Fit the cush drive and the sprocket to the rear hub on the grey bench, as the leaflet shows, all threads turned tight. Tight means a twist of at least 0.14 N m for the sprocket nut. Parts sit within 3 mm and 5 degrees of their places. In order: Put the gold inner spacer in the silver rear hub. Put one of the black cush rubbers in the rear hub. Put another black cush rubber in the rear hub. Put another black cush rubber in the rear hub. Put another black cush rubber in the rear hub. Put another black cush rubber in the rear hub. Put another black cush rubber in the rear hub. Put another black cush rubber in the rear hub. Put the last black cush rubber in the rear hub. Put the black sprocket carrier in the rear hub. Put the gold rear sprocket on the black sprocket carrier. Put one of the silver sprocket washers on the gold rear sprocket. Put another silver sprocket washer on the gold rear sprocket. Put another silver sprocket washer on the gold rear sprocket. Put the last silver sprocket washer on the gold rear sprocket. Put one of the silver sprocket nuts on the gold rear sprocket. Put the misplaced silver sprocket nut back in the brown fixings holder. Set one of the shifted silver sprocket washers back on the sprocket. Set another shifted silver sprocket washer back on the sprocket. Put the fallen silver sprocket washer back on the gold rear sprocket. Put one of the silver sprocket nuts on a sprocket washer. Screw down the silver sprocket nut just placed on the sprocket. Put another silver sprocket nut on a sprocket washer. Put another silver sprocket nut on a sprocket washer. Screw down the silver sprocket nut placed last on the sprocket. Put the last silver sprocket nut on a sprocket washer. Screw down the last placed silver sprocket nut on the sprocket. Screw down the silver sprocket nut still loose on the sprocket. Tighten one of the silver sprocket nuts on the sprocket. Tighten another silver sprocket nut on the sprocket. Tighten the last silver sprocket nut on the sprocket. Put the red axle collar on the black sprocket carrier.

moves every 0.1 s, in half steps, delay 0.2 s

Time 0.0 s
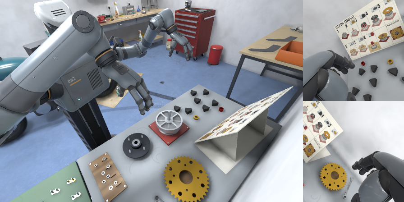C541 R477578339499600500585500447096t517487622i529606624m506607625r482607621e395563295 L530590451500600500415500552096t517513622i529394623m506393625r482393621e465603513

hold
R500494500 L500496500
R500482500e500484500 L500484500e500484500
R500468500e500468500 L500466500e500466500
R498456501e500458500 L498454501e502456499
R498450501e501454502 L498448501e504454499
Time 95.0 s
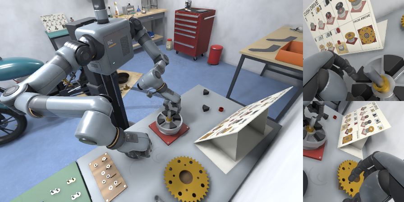C541 R479622316500600500597500523021t517521624i526572625m506544575r487540566e375577344 L519644391504600498403504524019t517477623i526427625m506456574r487460566e504615486

L492488500501504502500t499515501
L490486503t499510500
L495488505502504499500t500495499
L497494505t500490499
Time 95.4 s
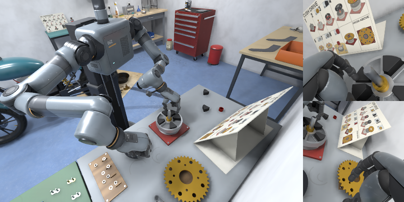C541 R479622316500600500597500523021t517521624i526572625m506544575r487540566e375577344 L518642391503600498403504526032t517490625i526427625m506456575r487460566e505615486

hold
hold
hold
Lt500498500i499504500
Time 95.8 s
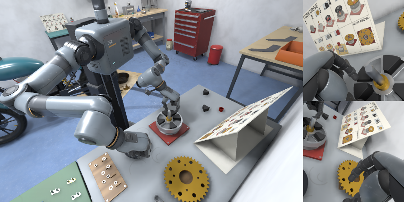C541 R479622316500600500597500523021t517521624i526572625m506544575r487540566e375577344 L517641392503600499404504527024t517482624i526427625m506456575r487460566e505615486

Lt500496500i499506500
Li499507500
Lt500496500i499507500
L500500500t500496500i499507499
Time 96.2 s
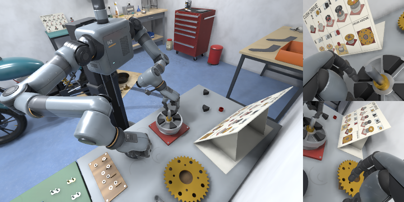C541 R479622316500600500597500523021t517521624i526572625m506544575r487540566e375577344 L517641392503600499404504527018t517478624i525433625m506456575r487460566e505615486

Lt500496500i499507499
Lt500496500i499506500
Lt500495500i500504500
Lt500495500i500504500
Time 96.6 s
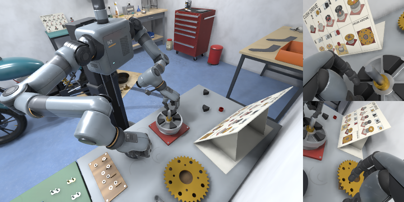C541 R479622316500600500597500523021t517521624i526572625m506544575r487540566e375577344 L517641392503600499404504527010t517475624i525440625m506456575r487460566e505615486

Lt500495500
Lt500495500
Lt500495500
Lt500495500
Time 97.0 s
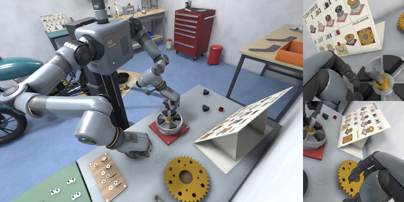C541 R479622316500600500597500523021t517521624i526572625m506544575r487540566e375577344 L517641392503600499404504527003t517469624i524444625m506456575r487460566e505615486

Lt500498499i500503499
Lt501495498i500506498m500500497r500500498
Lt500498500i500499500m500500501r500500501
Lt500499501m500500501r500500501
